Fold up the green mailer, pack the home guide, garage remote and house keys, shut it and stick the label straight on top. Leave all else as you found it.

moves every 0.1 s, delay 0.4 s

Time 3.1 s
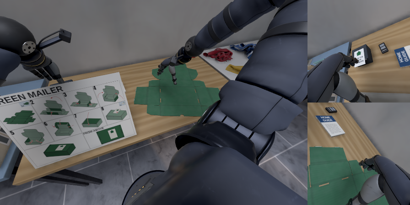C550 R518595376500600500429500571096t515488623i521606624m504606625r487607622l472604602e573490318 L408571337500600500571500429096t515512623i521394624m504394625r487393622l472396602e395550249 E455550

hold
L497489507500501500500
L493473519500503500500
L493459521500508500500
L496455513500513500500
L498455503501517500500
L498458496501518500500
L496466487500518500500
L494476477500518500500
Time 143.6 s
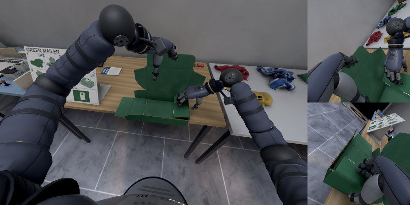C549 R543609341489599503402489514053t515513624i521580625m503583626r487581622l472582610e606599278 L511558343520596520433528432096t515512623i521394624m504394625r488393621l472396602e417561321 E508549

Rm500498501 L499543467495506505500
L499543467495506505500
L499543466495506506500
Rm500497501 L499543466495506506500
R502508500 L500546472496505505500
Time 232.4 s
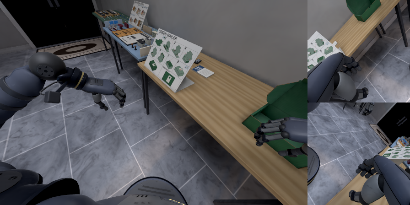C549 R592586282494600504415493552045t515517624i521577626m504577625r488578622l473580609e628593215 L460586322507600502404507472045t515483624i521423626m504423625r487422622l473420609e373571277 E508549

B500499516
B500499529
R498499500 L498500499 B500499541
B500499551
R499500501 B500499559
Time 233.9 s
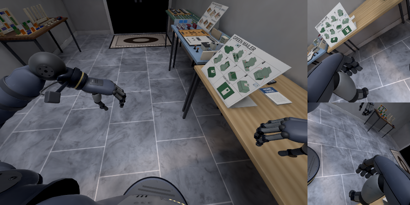C549 R592586282494600504415493552045t515517624i521577626m504577625r488578622l473580609e627593214 L460586322507600502404507472045t515483624i521423626m504423625r487422622l473420609e373571276 E508549

B500499549
R500500499 L501500500 B501499538
B501499527
R501500499 B501499516
L501500501 B501499505
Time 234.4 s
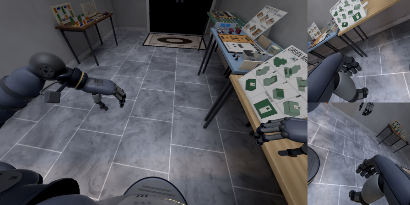C549 R592586282494600504415493552045t515517624i521577626m504577625r488578622l473580609e627593214 L460586322507600502404507472045t515483624i521423626m504423625r487422622l473420609e373571276 E508549

R501500499500501500500 B506499494
B513498484
B521498477
L502501502 B528498473
B534498468
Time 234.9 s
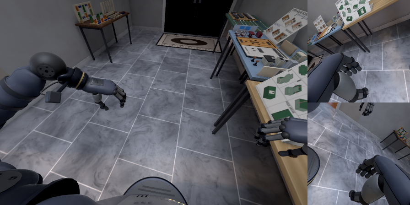C549 R592586282494600504415493552045t515517624i521577626m504577625r488578622l473580609e627593214 L460586322507600502404507472045t515483624i521423626m504423625r487422622l473420609e373571277 E508549

R500500500 B540498460
L501500501 B546498452
B551498445
B556497437
R501500500 B559497431
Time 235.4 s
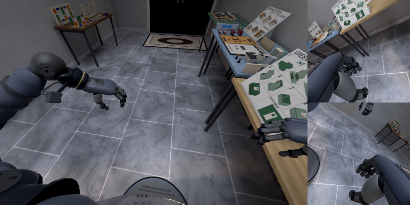C549 R592586282494600504416493553045t515517624i521577626m504577625r488578622l473580609e627594214 L460586322507600502404507472045t515483624i521423626m504423625r487422622l473420609e373571277 E508549

B562496427
B564496424
B565496422
B565496422
L501500500 B565496421
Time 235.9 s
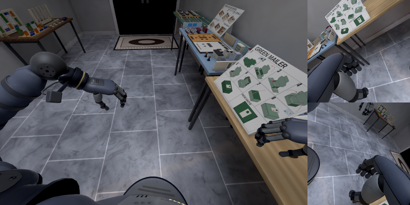C549 R593586281494600504416493553045t515517624i521577626m504577625r488578622l473580609e627594214 L461586322507600502404507472045t515483624i521423626m504423625r487422622l473420609e374571277 E508549

B563496422
B561496424
B558497428
B554497434
B549497439
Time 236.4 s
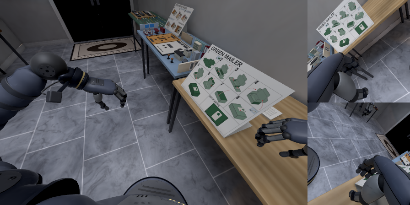C549 R593586281494600504416493553045t515517624i521577626m504577625r488578622l473580609e627594214 L461586323507600502404507472045t515483624i521423626m504423625r487422622l473420609e374571277 E508549

R500500499 B544498445
B538498454
B531499461
L499499498 B524499469
B517499480
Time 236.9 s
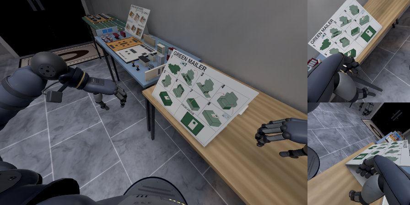C549 R592586281494600504416493553045t515517624i521577626m504577625r488578622l473580609e627594214 L461586322507600502404507472045t515483624i521423626m504423625r487422622l473420609e373571277 E508549

R499499499 B510500488
L499500499
hold
L499499499
R500500500
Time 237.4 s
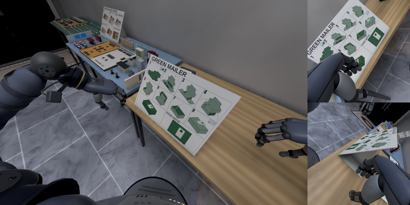C549 R592586281494600504416493553045t515517624i521577626m504577625r488578622l473580609e627594214 L460586322507600502404507472045t515483624i521423626m504423625r487422622l473420609e373571277 E508549

hold
hold
hold
L500500499
hold
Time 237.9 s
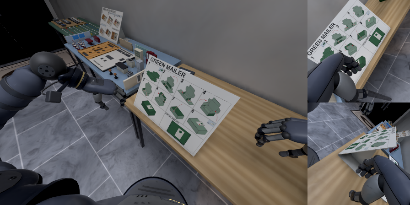C549 R592586282494600504416493553045t515517624i521577626m504577625r488578622l473580609e627594214 L460586323507600502404507472045t515483624i521423626m504423625r487422622l473420609e373571277 E508549

hold
E499500
E487499
E462498
E428496
E395495
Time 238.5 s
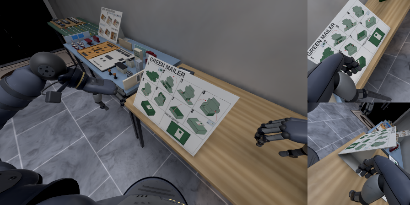C549 R592586282494600504416493553045t515517624i521577626m504577625r488578622l473580609e627594214 L460586322507600502404507472045t515483624i521423626m504423625r487422622l473420609e373571277 E508549

E371493
E361493
E365493
E383494
E413496
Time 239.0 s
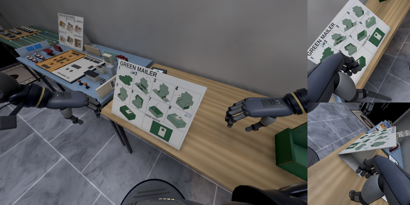C548 R572586307493600502403493525045t515517624i521577626m504577625r488578622l473580609e626594254 L434586305506600504417507444045t515483624i521423626m504423625r487422622l473420609e365571235 E490548

hold
hold
hold
hold
hold
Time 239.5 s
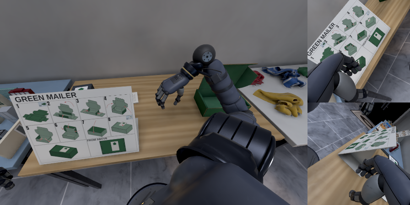C546 R514587334493600497407493463045t515517624i521577626m504577625r488578622l473580609e589595323 L404587251502600507466507406045t515483624i521423626m504423625r487422622l473420609e389572154 E454546

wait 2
R499508505499508500500t500494500i500506500m500506500r500506500l500506500e506502492
R498517511499515500500t500486500i500514500m500514500r500514500l500513499e512503484
R495519515499518500500t500478500i500522500m500522500r500517500l499518496e510505484
R492517517499519500500t500478499i500520499m500523500r500520500l499517493
R486514519499519500500t500484498m500516500l500510495
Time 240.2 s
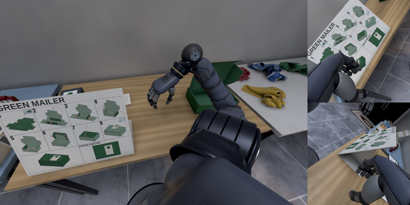C546 R509587334494600497409493458045t515517624i521577626m504577625r488578622l473580609e585595327 L403587246502600507471507405045t515483624i521423626m504423625r487422622l473420609e393572148 E451546

R482511521499518500500i500507499r500509499l500507496
R478508524499518500500i500504499r500505499
R476507526499519500500
R475506526499519500500t500499500
R474505526499519501500
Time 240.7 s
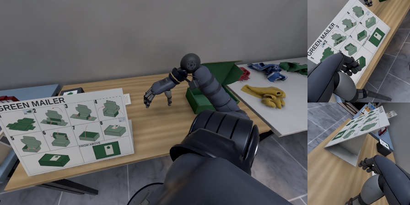C546 R505596342493600497401493489096t515491624i521602625m504604626r488602622l472600605e588597321 L403587246502600507471507405045t515483624i521423626m504423625r487422622l473420609e393572148 E451546

R474505526499518501500
R473505526499518500500
R473506526499519500500
R473506526499519500500
R474505526499519501500
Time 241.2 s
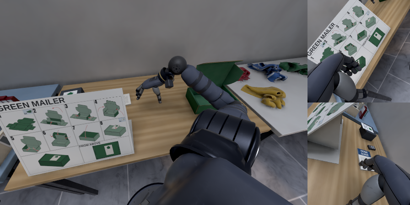C546 R493600356492600496403493523096t515488623i521605625m504606626r488606621l473603603e586590329 L403587246502600507471507405045t515483624i521423626m504423625r487422622l473420609e393572148 E451546

R473505526499519501500
R470506523499519501500
R467506519499519500500
R464505515499518500500
R462505512499518500500
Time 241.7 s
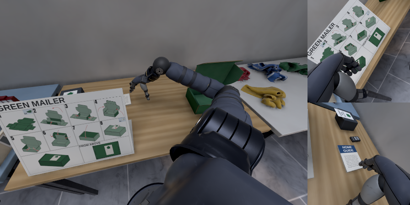C546 R479603369491600496416495554096t515488623i521605625m504606626r488606621l473603603e578581341 L403587246502600507471507405045t515483624i521423626m504423625r487422622l473420609e393572148 E451546

R460505509499519500500
R458505507499519500500
R458505506499518500500
R461505505500517500500
R475503503500511500500
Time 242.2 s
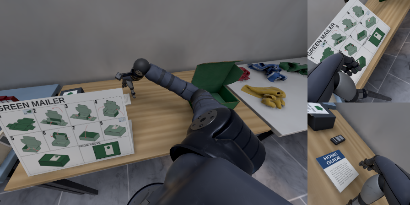C546 R461606379490599497439496579096t515488623i521605625m504606626r488607621l472603603e554592347 L403587246502600507471507405045t515483624i521423626m504423625r487422622l473420609e393572148 E451546

hold
hold
hold
hold
hold
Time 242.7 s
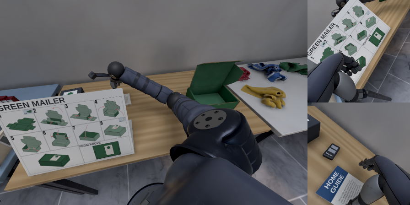C546 R441609382489599498466498594096t515488623i521605625m504606626r488607621l472604603e528596347 L403587246502600507471507405045t515483624i521423626m504423625r487422622l473420609e393572148 E451546

hold
hold
hold
hold
hold
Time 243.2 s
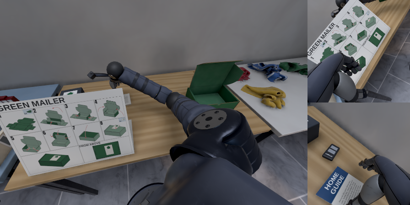C546 R441609382489599498466498594096t515488623i521605625m504606626r488607621l472604603e527596347 L403587246502600507471507405045t515483624i521423626m504423625r487422622l473420609e393572148 E451546

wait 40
Rt500499500i500504499m500501500
Rt500492497i500511495m500506497r500503499
Rt499485492i500516491m500515491r500510495l499506496
Rt502480487i500519487m500517488r500517490l498512491
Rt501483487i500515487m501517487r500517488l498516487
Rt500490490i500510490m501512490r500511491l498516485
Rt499496495i500505495r500507494
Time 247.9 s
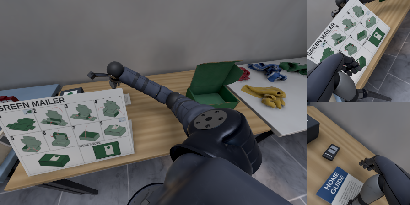C546 R441609382489599498466498594096t515486622i521608623m504608625r488607621l472604603e527596347 L403587246502600507471507405045t515483624i521423626m504423625r487422622l473420609e393572148 E451546

Rt497499498r500506495l499506493
Rt500501501i500499501m500498502r500499501l501499501
R501510498t500508507i500490508m500489509r500494504l501495505
R503524496t501512510i500488510m500488510r500489509
R504533496t501509508i500495504m500497502r500496503
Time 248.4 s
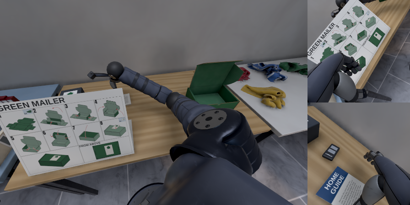C546 R441609382489599498466498594096t515464607i521629607m504630609r487627608l470622587e527596347 L403587246502600507471507405045t515483624i521423626m504423625r487422622l473420609e393572148 E451546

R503535498t500503502m500501499r500496503l500498502
R501528499500501500500t500498498i500497502m500497502r500497502l500498502
R500519499t500499498
R499512499t500501500
R500511500t500503502i499500500m499500500
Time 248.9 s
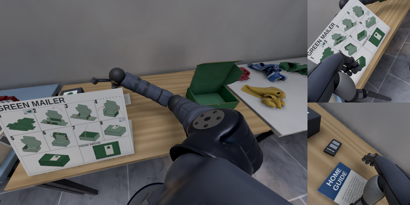C546 R442617381489599498466498594096t515474615i521620615m504620617r488621613l472616593e530599344 L403587246502600507471507405045t515483624i521423626m504423625r487422622l473420609e393572148 E451546

R500508500t500505502i500497501m500498500
R500504500t500502501i500499500m499500500
Rt500503501i500498501m500498501
Rt500497499i500502499m500501500r500499501l500499501
Rt500506504i500494504m500492505r500491506l500491507
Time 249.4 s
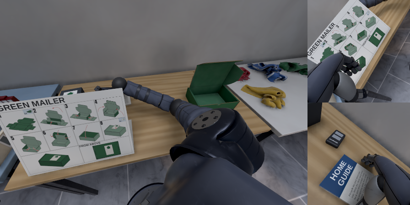C546 R442627380489599498467498594096t515475615i521617617m504618619r488618615l472615595e532603342 L403587246502600507471507405045t515483624i521423626m504423625r487422622l473420609e393572148 E451546

Rt500510507i500490507m500489507r500488506l500489508
Rm500488506r500487505l500490507
Rt500507504i500488505m500486504r500487502l500490506
Rt500511503i500488503m500485502r500493501
Rt500503501i500501500m500498500r500499500l500499500
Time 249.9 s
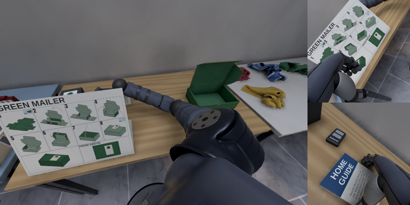C546 R442628380489599498467498594096t515477617i521616618m504616619r488616617l472612596e532604341 L403587246502600507471507405045t515483624i521423626m504423625r487422622l473420609e393572148 E451546

Rt500510503i500501500
Rt500516504i500497501m500500501
Rt500518504i500491503m500498501r500497501
Rm500496501r500495501
Rt500517504i500487504m500493502l500501499
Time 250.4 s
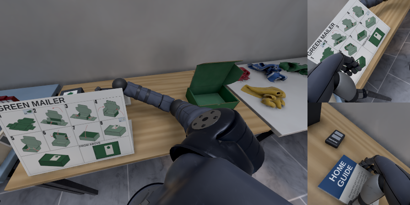C546 R442627381489599499467497594096t515486622i521604624m504606624r488602621l472598606e532603342 L403587246502600507471507405045t515483624i521423626m504423625r487422622l473420609e393572149 E451546

hold
R501496500
R501486500
R500471500t499518504i500490503m500497500
R499460500
R500468499
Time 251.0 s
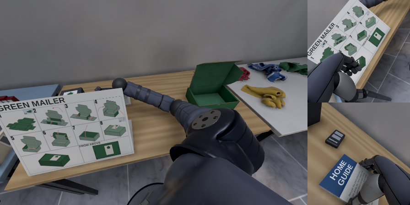C546 R442627381489599499467497594096t515489623i521606624m504606625r487603621l473596606e532603342 L403587246502600507471507405045t515483624i521423626m504423625r487422622l473420609e393572149 E451546

R500485500
hold
hold
R520491499e520495504
R541483498
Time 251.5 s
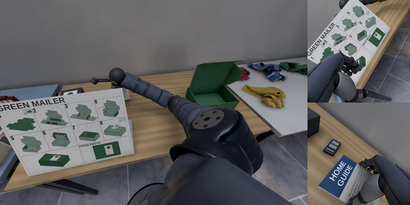C546 R443614381489599498467498594096t515488623i521605625m504604625r487603621l473596607e529599345 L403587246502600507471507405045t515483624i521423626m504423625r487422622l473420609e393572149 E451546

R553478498
R552479497500499500500
R551479498
R550480498t498519504m500498500r501495501
R552480497
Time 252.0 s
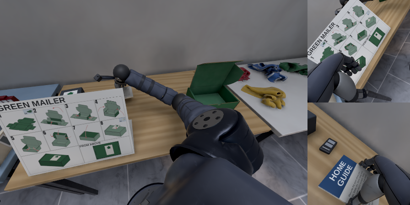C546 R451610380489599498467498594096t515488623i521605625m504604625r487603621l473596607e537597346 L403587246502600507471507405045t515483624i521423626m504423625r487422622l473420609e394572148 E451546

R552482495
R548487492500498500500e550481483
R544492489500497500500e540497477
R543496485500496499500e529518470
R547500482500495499500t500519504
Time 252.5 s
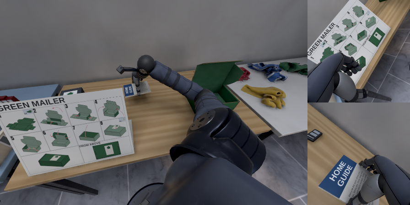C546 R478599379489599499466497594096t514488623i521605625m504605625r488603621l473596606e563589345 L403587246502600507471507405045t515483624i521423626m504423625r487422622l473420609e393572148 E451546

R550503480501495500500
R552504478501496500500
R551504478500496499500
R550504478500495499500
R550505478500495500500e511519450
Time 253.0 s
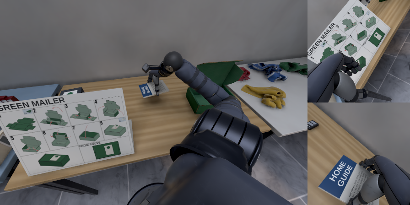C546 R502595373489599499460497592096t514488623i521605625m504605625r488603621l473596606e583591331 L403587246502600507471507405045t515483624i521423626m504423625r487422622l473420609e393572148 E451546

R551505478500495500500e518508447
R551504479500495500500t501518504l499503499e517502449
R551504482500496500500e511502453
R551504491500500500500e513496458
R552504504500506500500e511493470
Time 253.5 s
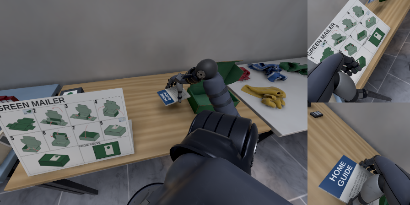C546 R529597361488599500453495588096t514488623i521605625m504605625r488603621l473596606e589608305 L403587246502600507471507405045t515483624i521423626m504423625r487422622l473420609e393572148 E451546

R551504516500510500500
R547505525500513500500
R545505529500515499500
R544504530501516499500
R544504530501516500500
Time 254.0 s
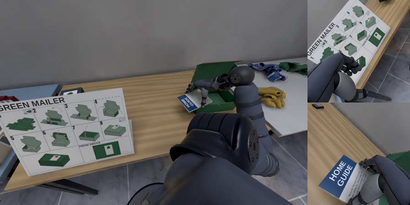C546 R556599356488599500451494587096t515488623i521605625m504605625r488603621l472599605e596607282 L403587246502600507471507405045t515483624i521423626m504423625r487422622l473420609e393572149 E451546

R544504530501515500500
R533503523500511499500
R515501511500506499500
R503500503
hold
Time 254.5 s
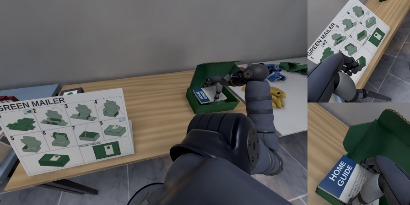C546 R581601370488599504476493597096t515488623i521605625m504605625r488603621l472599605e598605284 L403587246502600507471507405045t515483624i521423626m504423625r487422622l473420609e393572148 E451546

hold
hold
hold
R499500500
hold
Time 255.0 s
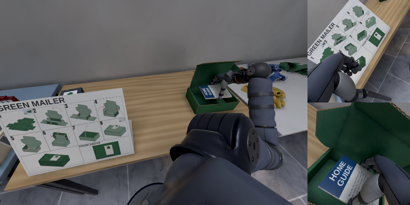C546 R590602376489599505486493599096t515488623i521605625m504605625r488603621l472599605e599603287 L403587246502600507471507405045t515483624i521423626m504423625r487422622l473420609e393572148 E451546

hold
R500502501
R499518502t499518504i499491503r500494501
R499536503
R499546503497500500500
R499545502496500499500
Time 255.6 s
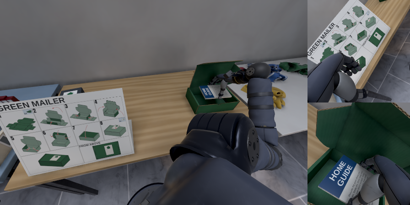C546 R589602377489599505486493599096t515488623i521605625m504605625r488603621l472599605e599603287 L403587246502600507471507405045t515483624i521423626m504423625r487422622l473420609e393572148 E451546

R500536501497500499500
R500524500t499514503i500494502m500499500r501496501
R499512500499500500500t500505501i500498500r500499500
Rt500499500i500501500m500501500r500501500l500501500
Rt500498499i500502499m500503500r500502500l500502499
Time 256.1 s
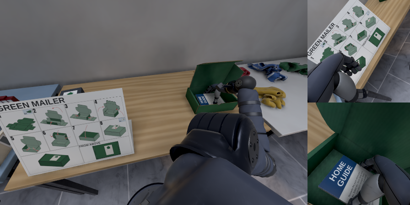C546 R589622378489599501486497599096t515488623i520604625m504604625r487602621l472599605e595608283 L403587246502600507471507405045t515483624i521423626m504423625r487422622l473420609e393572148 E451546

Rt500497499i500504498m500504499r500503500l500503499
Rt500497498i500506497m500505498r500505500l500504498
Rt500494496i500509495m500507496r500509496l500509494
Rt500496497i501510494m500505497
Rt500497499i501510495r500505497
